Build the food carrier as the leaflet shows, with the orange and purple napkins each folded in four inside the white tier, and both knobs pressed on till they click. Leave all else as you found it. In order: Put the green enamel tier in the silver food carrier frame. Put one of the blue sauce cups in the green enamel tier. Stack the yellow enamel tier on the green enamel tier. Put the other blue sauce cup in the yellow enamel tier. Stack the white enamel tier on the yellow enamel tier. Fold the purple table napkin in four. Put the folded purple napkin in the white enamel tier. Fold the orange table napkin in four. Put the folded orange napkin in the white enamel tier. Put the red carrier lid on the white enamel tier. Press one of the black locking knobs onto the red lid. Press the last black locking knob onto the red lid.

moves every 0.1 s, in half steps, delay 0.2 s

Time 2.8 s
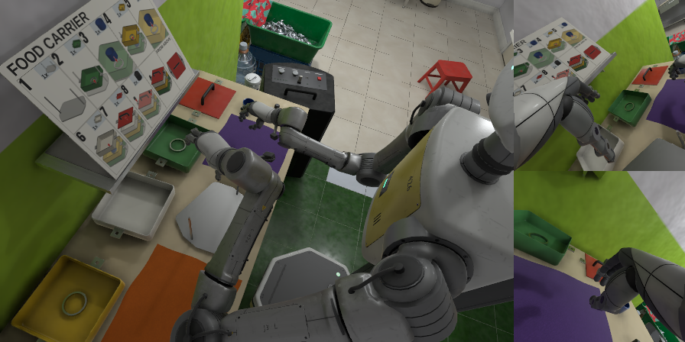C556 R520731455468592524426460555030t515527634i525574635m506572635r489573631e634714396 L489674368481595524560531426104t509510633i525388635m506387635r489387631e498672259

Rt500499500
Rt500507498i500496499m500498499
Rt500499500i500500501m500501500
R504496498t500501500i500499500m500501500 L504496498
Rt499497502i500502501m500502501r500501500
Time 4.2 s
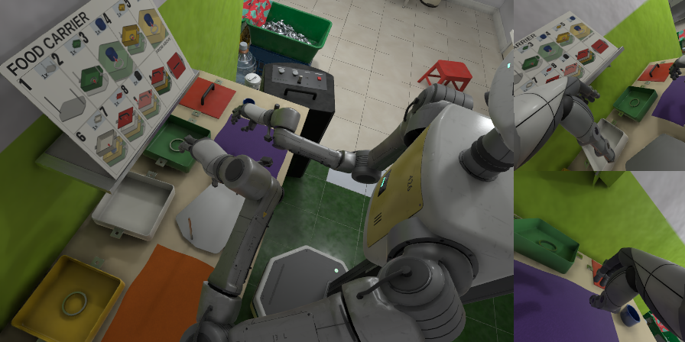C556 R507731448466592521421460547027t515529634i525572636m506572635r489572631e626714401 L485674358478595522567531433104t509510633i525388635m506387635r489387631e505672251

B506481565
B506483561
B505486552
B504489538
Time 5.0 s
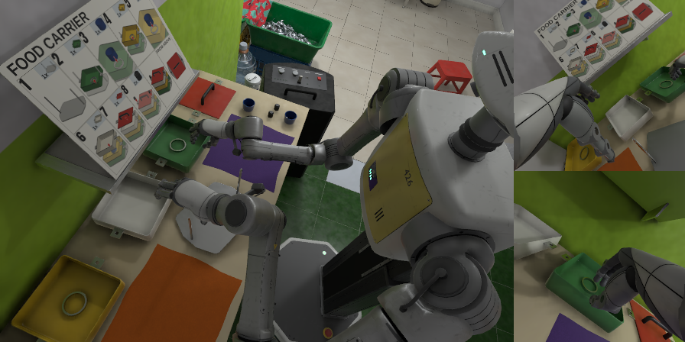C556 R476731423462592511411460524027t515529634i525572636m506572636r489572631e603714410 L479674331473595515583531453104t509510633i525388635m506387635r489387631e527672233

hold
hold
R499520502e498498511
R497542501e501496519
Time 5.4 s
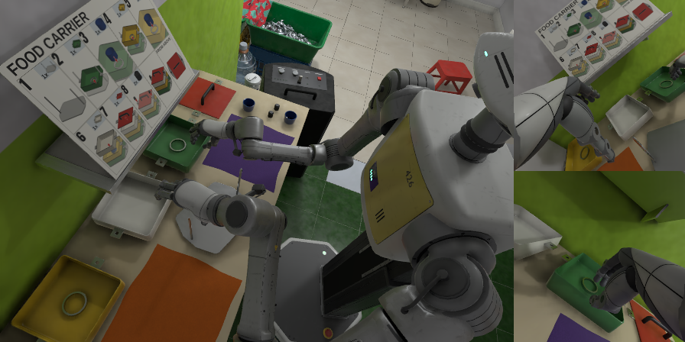C556 R476731423461592511411460524027t515529634i525572636m506572636r489572631e603714410 L479674331473595515583531453104t509510633i525388635m506387635r489387631e527672233

R498552499e501498505
R500552500
R503540499
R503526499
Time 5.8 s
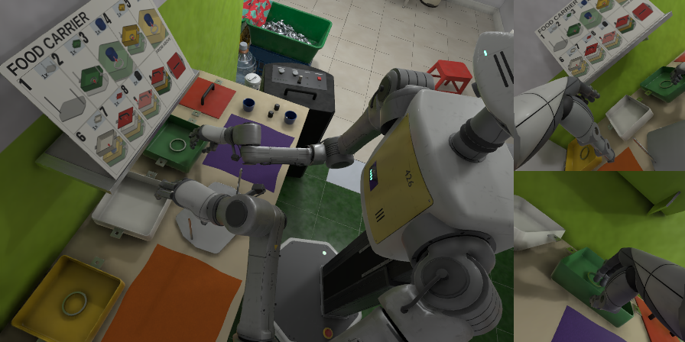C556 R475742424462592511411460524027t515529634i525572636m506572636r489572631e604713411 L479674331473595515583531453104t509510633i525388635m506387635r489387631e527672233

hold
R503502499
hold
Rt501504500i500496500m500496500r500496500
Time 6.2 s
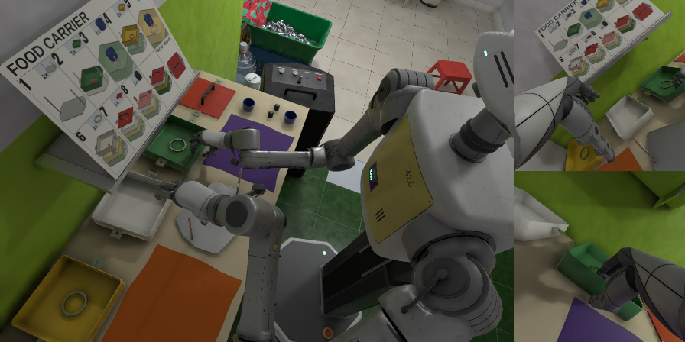C556 R476745424461592511411460524027t515529634i525572636m506572636r489572631e605714410 L479674331473595515583531453104t509510633i525388635m506387635r489387631e527672233

Rt501505500i500494500m500495500r500495500
Rt501505500m500494500r500495500
Rt501504500i500494500m500494500r500495500
Rt501504500i500494500m500494500r500495500
Rt501504500i500494500m500494500r500495500
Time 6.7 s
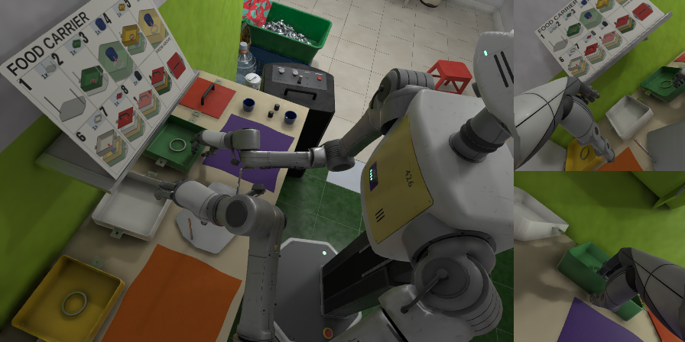C556 R476745424461592511411460524017t516534634i525567636m506567636r489567631e605714410 L479674331473595515583531453104t509510633i525388635m506387635r489387631e527672233

Rt501504500i500494500m500494500r500495500
Rt501504500i500494500m500494500r500495500
Rt500502500i500494499m500495499r500495500
Rt501513496i499493497m500497498r500493500
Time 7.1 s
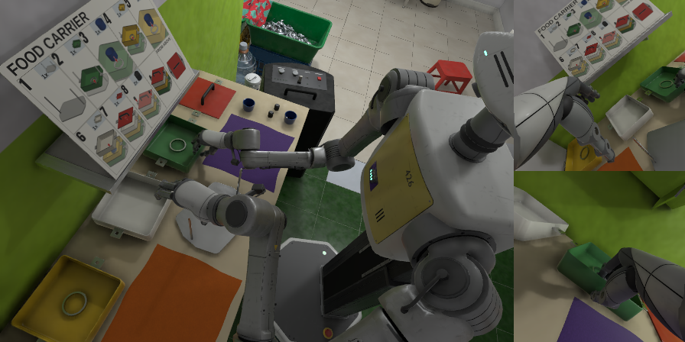C556 R476745424461592511411460524005t516538634i525559636m506559636r489561631e605714410 L479674331473595515583531453104t509510633i525388635m506387635r489387631e527672233

Rt504531485i496483491m500493495
Rt507546473i495476486m499489493
R500486500t506544473i495475486m499489493r500492496
R500464500t506543474i496473486m499487493r500490495
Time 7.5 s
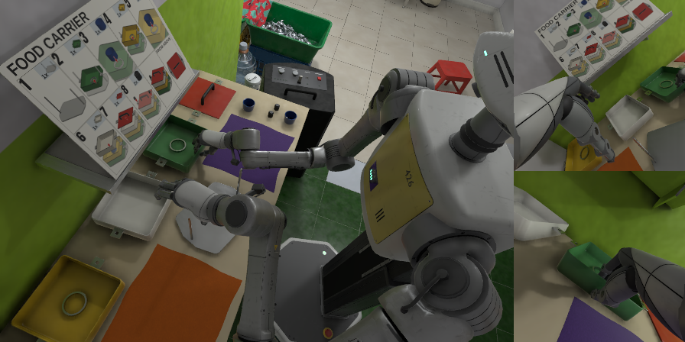C556 R476746424462592511411460524000t517542633i524557635m507556634r489555632e605714410 L479674331473595515583531453104t509510633i525388635m506387635r489387631e527672233

R503454499t506542474i495473485
R503456499t506542474
R503470499t506543474r501492496
R501484498t506543474
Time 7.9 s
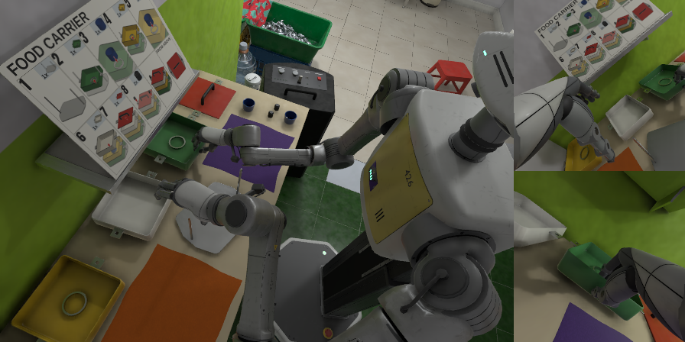C556 R476739424462592510411461524000t517543633i525557635m509555634r488553631e604713412 L479674331473595515583531453104t509510633i525388635m506387635r489387631e527672233

Rt506543474
Rt506543474i494474486
R503496499501500503500t506543474
R505484491t506543474
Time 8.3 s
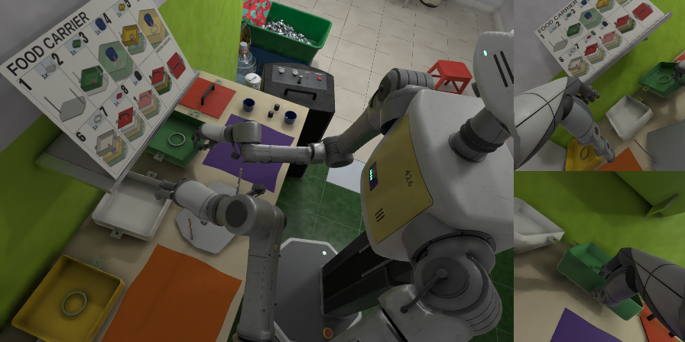C556 R475737424462592510411461524000t517543633i525557635m509555634r489554631e604713413 L479674331473595515583531453104t509510633i525388635m506387635r489387631e527672233

R509462475501502503500t506543473m496487492
R514438460501504503500t506543473e494504483
R517422447501506503500t506543473e487500502
R518414441501506503500t506543474e479500497
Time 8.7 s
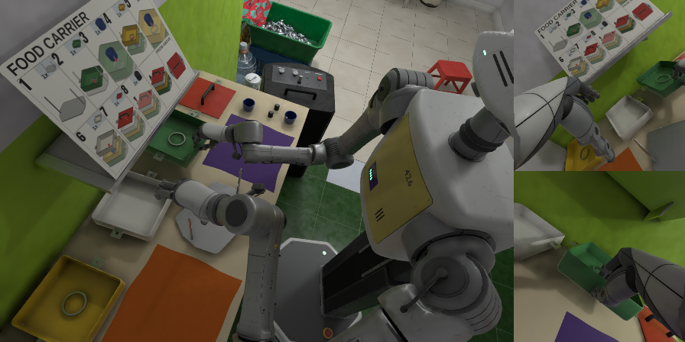C556 R477730419462592511412460525000t517543633i525556635m509555634r489553631e604714411 L479674332473595515583531453104t509510633i525388635m506387635r489387631e527672233

R519414439500506500500t506543474e470498496
R522418434500506500500t506543474e464496495
R525426429501508503500t506543474m496486492e462496494
R530438420501508503500t506543474e464496491
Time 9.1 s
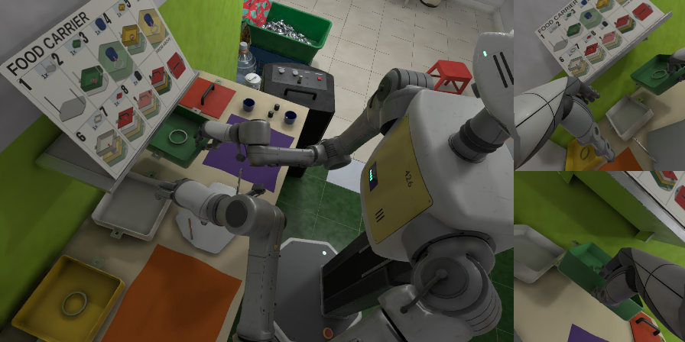C556 R481712405462592512413460530000t517543633i525556635m509555634r489553631e599713410 L479674331473595515583531453104t509510633i525388635m506387635r489387631e527672233

R536450413500506500500t506543474e462496490
R539462407500506500500t506543474m498487493e460494489
R540470406500508500500t506543474e452492495
R540472406500508500500t506543474e451492481
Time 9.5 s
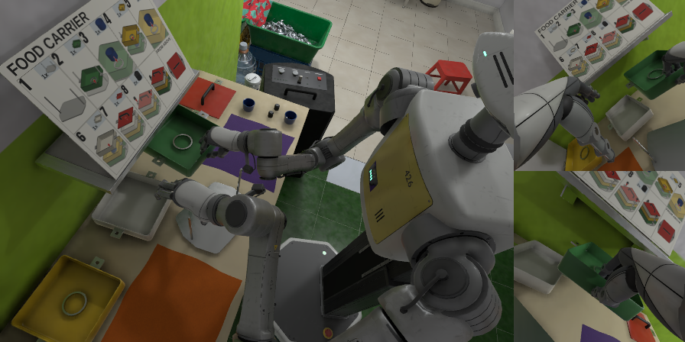C556 R488701387463592515415460535000t517543633i525557635m507555634r489553631e592713408 L479674331473595515583531453104t509510633i525388635m506387635r489387631e527672233

R541474408500506500500t506543474m497486492r500491495e464498447
R545480406500506500500t506543474e481504425
R551490407500508500500t506543474e504508408
R554504414500510500500t506543474m500489493e525506413
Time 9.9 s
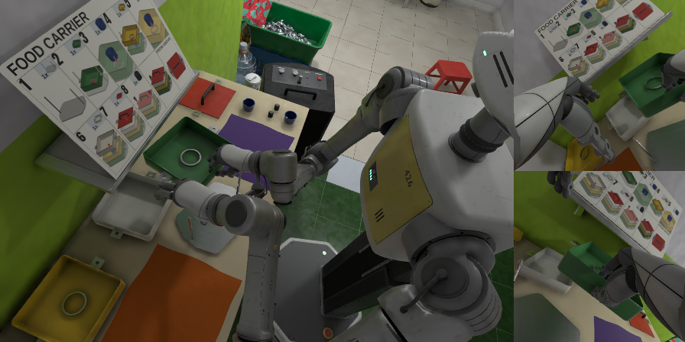C556 R497696367464592516417461540000t517543633i525557635m505554634r489553631e585713398 L479674331473595515583531453104t509510633i525388635m506387635r489387631e527672233

R559524421500510500500t505543474r500492496e537506436
R558536434502508501500t505542474e541506461
R553540452500506500500t505542474m503490494e529504482
R540532467500506500500t505543474e517502494
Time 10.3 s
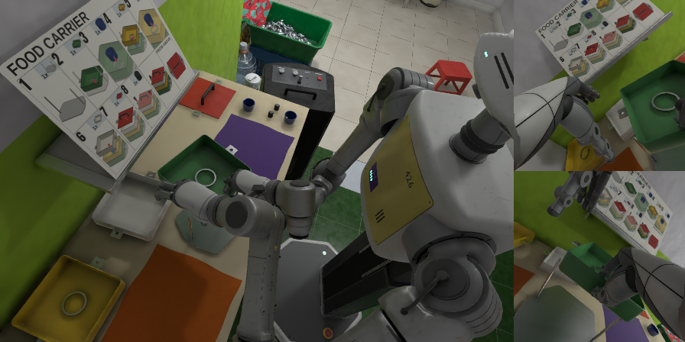C556 R509701349465592519420461545000t517543633i525557635m502554634r488552631e592714384 L479674331473595515583531453104t509510633i525388635m506387635r489387631e527672233

R527522477t505542474e513500494
R517510487t505542474m500489493
R509504496t504542474
Rt504542474
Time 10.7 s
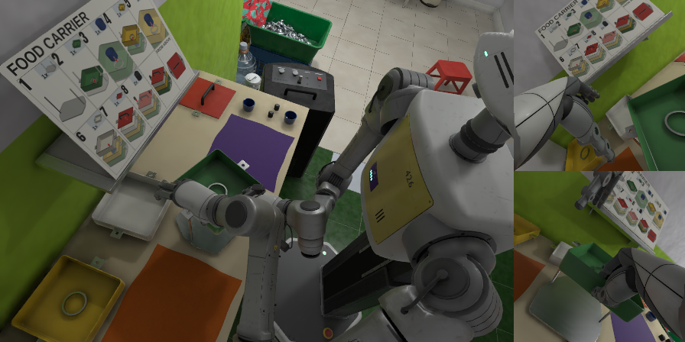C556 R515706344466592520421461548000t517543633i525557635m503554634r488552631e596714382 L479674331473595515583531453104t509510633i525388635m506387635r489387631e527672233

Rt504542474m503490494
Rt504542474i494473485
Rt504542475
Rt503542475r501492496
R502496504t503542475m503489494
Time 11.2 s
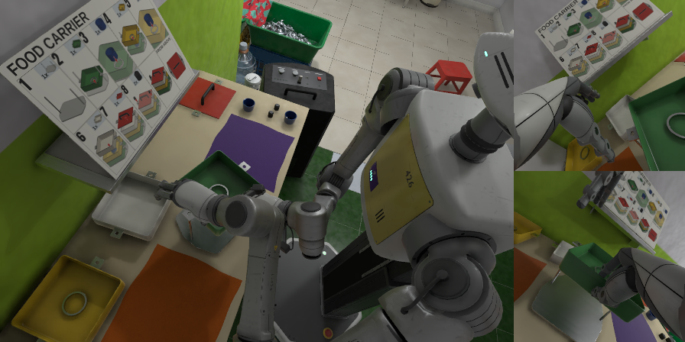C556 R515707344467592519421461548000t517543633i525557635m503554634r488552631e597715382 L479674331473595515583531453104t509510633i525388635m506387635r489387631e527672233

Rt503542475
Rt503542475
Rt503542475
Rt503542475
Rt503542475
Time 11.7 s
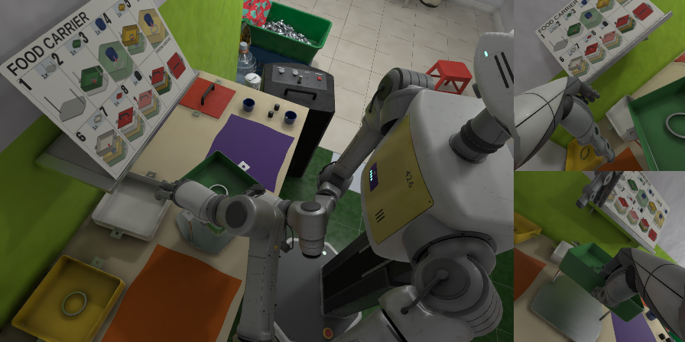C556 R515707344467592519421461548000t517543633i525557635m509554634r488552631e597715382 L479674331473595515583531453104t509510633i525388635m506387635r489387631e527672233

R502500501t503542475m497488493
R502502501502496501500t503542475
R501506503t503542475
R501510503499496502500t503542475i494474485
R503516502t503542475m496488492
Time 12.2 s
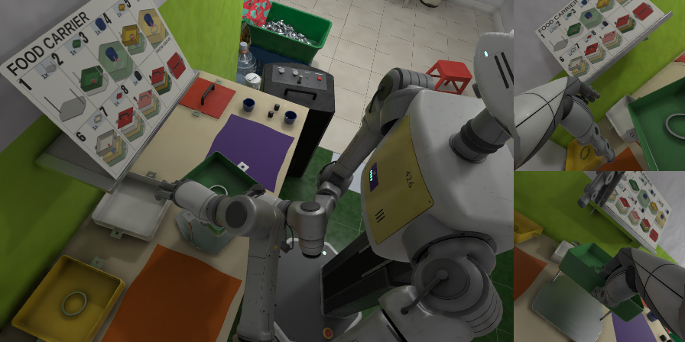C556 R515708344467592519420462546000t517543633i525557635m509554634r488552631e597715383 L479674331473595515583531453104t509510633i525388635m506387635r489387631e527672233

R503520502t503542475
R503520502t503542475i494474486r501491495
R502516501502500501500t503542475
R502508501t503542475
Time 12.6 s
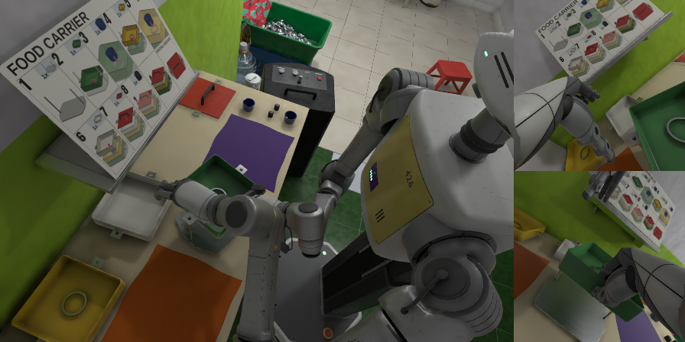C556 R515712344466592518420462546000t517542633i525556635m509554634r489553631e599715386 L479674331473595515583531453104t509510633i525388635m506387635r489387631e527672233

Rt503542475m496487492r500492496
R503498502t503542475
Rt503542475
R503500502t503542475
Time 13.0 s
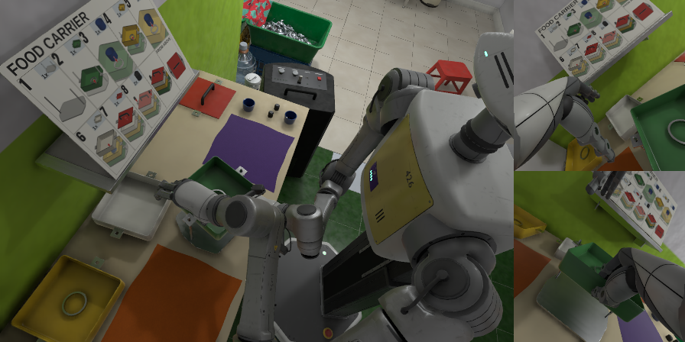C556 R515714344467593518419462546000t517543633i525557635m508554634r489552631e600715386 L479674331473595515583531453104t509510633i525388635m506387635r489387631e527672233

R502518501t503542475
R502540501t503542475r500491495e506502517
R503556502t503542475e509502524
R503562502t503542475e513502521
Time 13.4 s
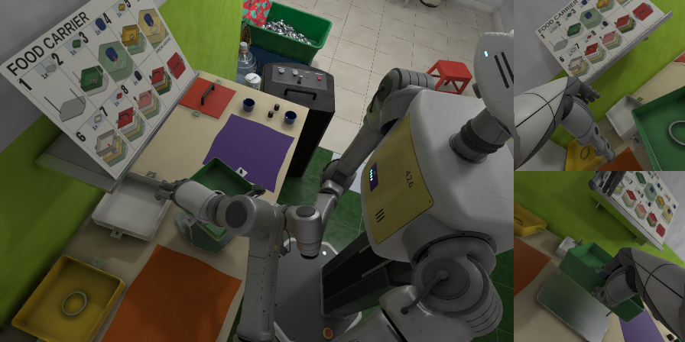C556 R515719344467593518419462545000t517543633i525557635m508555634r489552631e601715388 L479674331473595515583531453104t509510633i525388635m506387635r489387631e527672233

R503564502t502542475e512500519
R503562499t502542476e512500516
R503560499498500503500t502542476e508500514
R502552501t502542476
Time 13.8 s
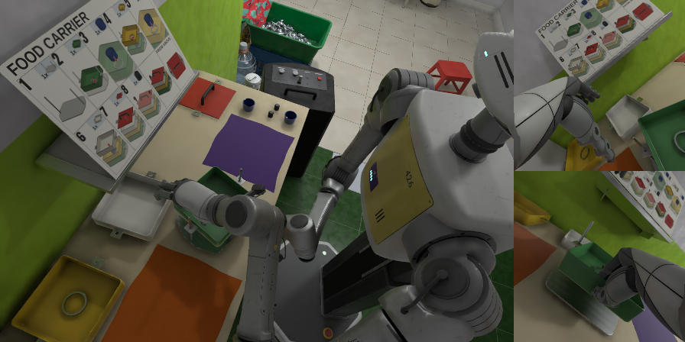C556 R515734344467592518419462545000t517543633i525557635m508554634r488552631e604716392 L479674331473595515583531453104t509510633i525388635m506387635r489387631e527671233

R503536502t502542475
R503522502t502542475
Rt502542475
R502500501t502542475
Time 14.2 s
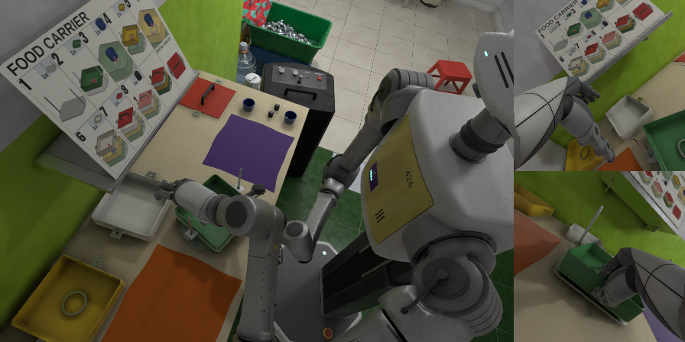C556 R515743344466592517420462546000t517542633i525557635m508554634r488552631e605716393 L479674331473595515583531453104t509510633i525388635m506387635r489387631e527672233

Rt502542475
Rt502542475
R502498501500500500500t501533484i496480490m497489493r501493497
Rt500512496i499493497m499496498r500498499
Rt500499500i501500500m501500500r500501500
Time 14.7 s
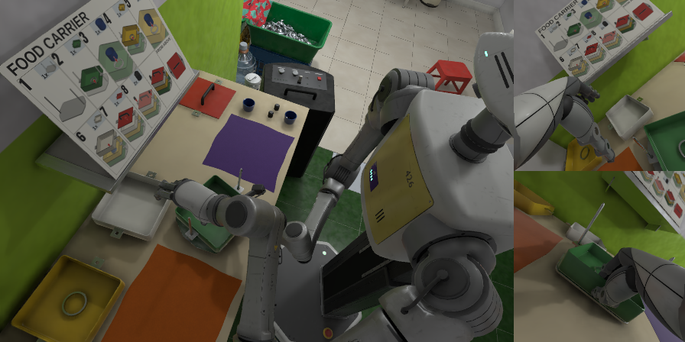C556 R515744344466593517420462546000t517542633i524557635m507554634r488552631e606716393 L479674331473595515583531453104t509510633i525388635m506387635r489387631e527672233

Ri501500500m504501500
Ri500501500m501501500r500501500
Rt500500499m501501499
Rt500498499i500503499m501503499r500503500
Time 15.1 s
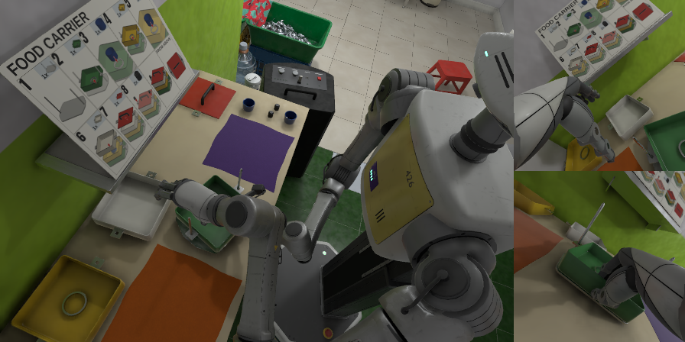C556 R515744344466593517420462546002t517540634i525559636m508556635r488554631e606716393 L479674331473595515583531453104t509510633i525388635m506387635r489387631e527672233

R502498501t499494500i500507499m500509500r500508500
Rt499492501i500508500m499511501r500509499
Rt499495501i500506500m499507501r500510500
R502494501m499504501r500508500
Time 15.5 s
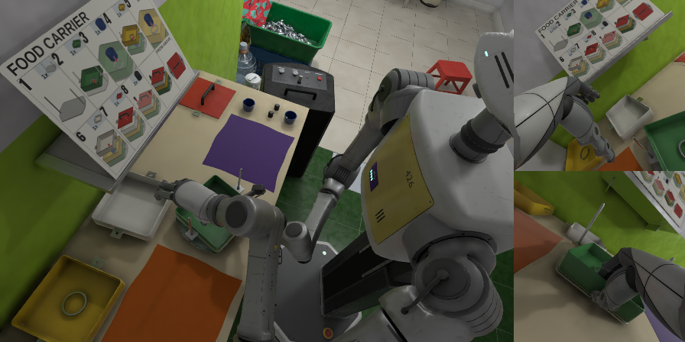C556 R515744344466592517420462546014t516535633i525565635m508564634r488561631e605716393 L479674331473595515583531453104t509510633i525388635m506387635r489387631e527672233

R502470501i500502500m499502500r500506501
R500444504t500499500i500503500m499503500r500504500
R485430522499496495500t499495500i500506500m499505500r500506500e478500506
R468430544497494489500t499492500i500508500m500508500r500508500e466498520
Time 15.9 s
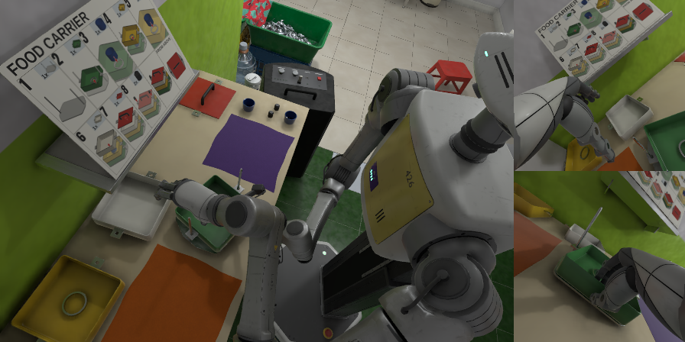C556 R515737344466593517420462546020t516532634i525569635m507569635r488569631e605716393 L479674331473595515583531453104t509510633i525388635m506387635r489387631e527672233

R451442564493492484500t498490500i500510500m500510500r500510500e458496529
R442452577492492482500t498489500i500511500m500511500r500511500e451492537
R439456582493492480500t498489500i500511500m500511500r500511500e443488539
R439456582493490480500t498489500i500511500m500511500r500511500e439486539
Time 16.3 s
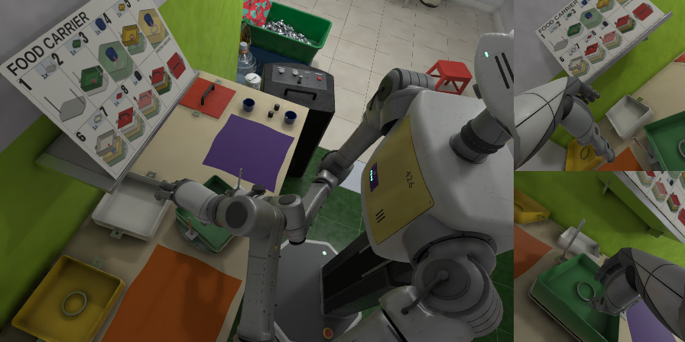C556 R505725357476597511413474543042t514522634i525580635m507580635r488580631e597715399 L479674331473595515583531453104t509510633i525388635m506387635r489387631e527672233

R442456584493490480500t498489500i500511500m500511500r500511500e435482541
R447460587492492482500t499492500i500508500m500508500r500508500e440480544
R468468595493492484500t499495500m500505500e465480553
R497480602497494489500e496486563
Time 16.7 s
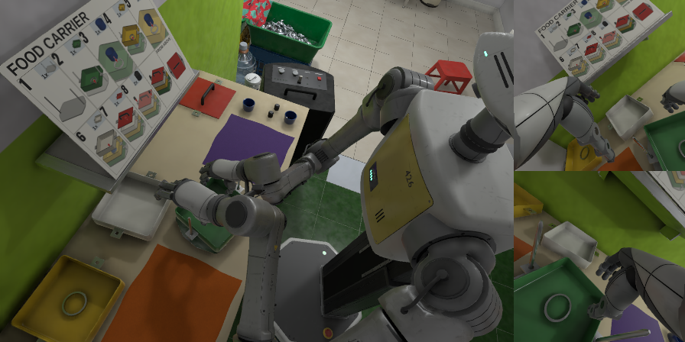C556 R492715378493600502407493536070t512508634i525594635m507594635r488594631e583711408 L479674331473595515583531453104t509510633i525388635m506387635r489387631e527672233

R525492602499498495500e534492566
R545504598e560494564
R554508595
R554510595
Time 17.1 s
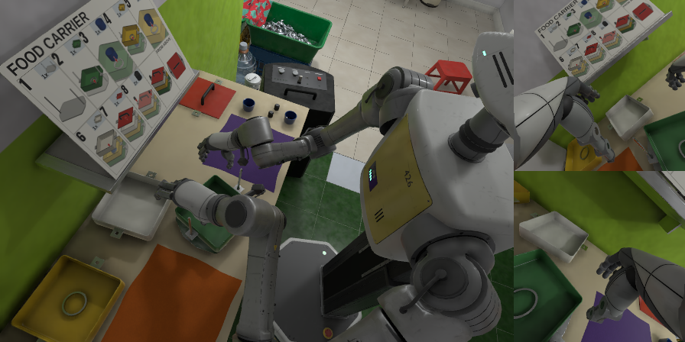C556 R496714397498600501406497534072t511507634i525595635m507595635r488595631e590709422 L479674331473595515583531453104t509510633i525388635m506387635r489387631e527672233

R553510593
R553510593
R555510594
R555510594e581468551
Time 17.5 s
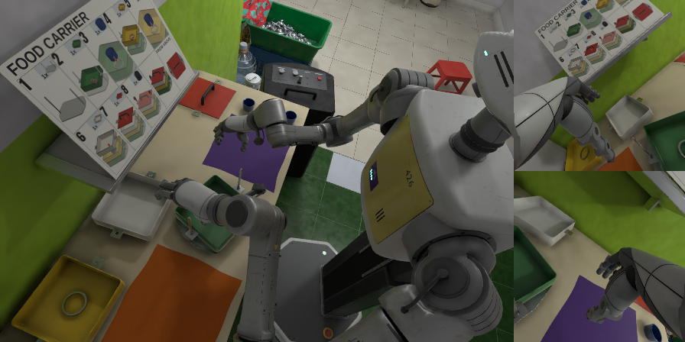C556 R508717418497600501406497534072t511507634i525595635m507595635r488595631e608706434 L479674331473595515583531453104t509510633i525388635m506387635r489387631e527672233

R553510593
R552508594
R552508594
R550510593
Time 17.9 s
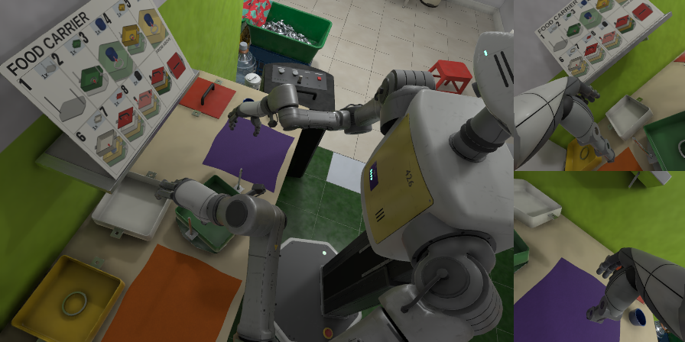C556 R519719439497600501406497534072t511507634i525595635m507595635r488595631e627698444 L479674332473595515583531453104t509510633i525388635m506387635r489387631e527672233

R542514596
R528520599
R509526600500500500500
R495530601501500498500
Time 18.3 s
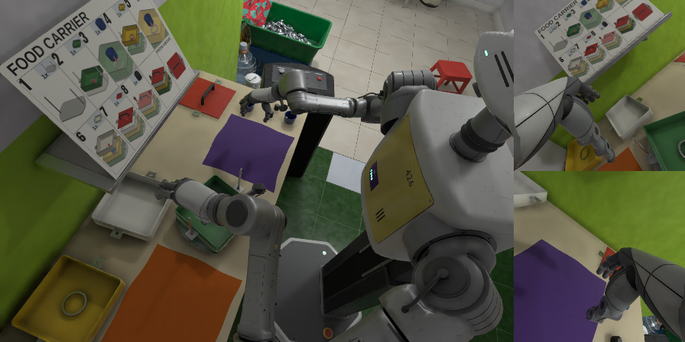C556 R528723461497600501406497534072t511507634i525595635m507595635r488595631e640689451 L479674332473595515583531453104t509510633i525388635m506387635r489387631e527672233

R486532600501500498500
R482532596501500498500
R482528584501500498500
R485524570
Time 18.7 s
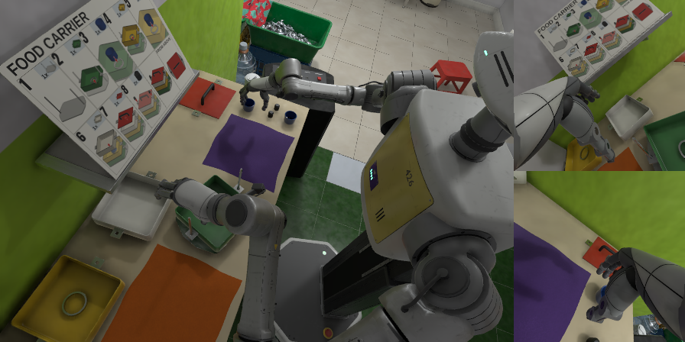C556 R525730484499600500406499534072t511507634i525595635m507595635r488595631e636683459 L479674332473595515583531453104t509510633i525388635m506387635r489387631e527672233

R490516550
R495508529
R498502511
hold
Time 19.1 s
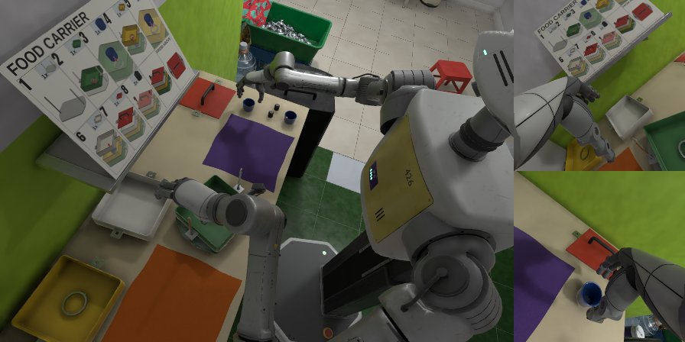C556 R523735496500600500406500534072t511507634i525595635m507595635r488595631e631681462 L479674332473595515583531453104t509510633i525388635m506387635r489387631e527672233

R501498498500498500500
hold
hold
hold
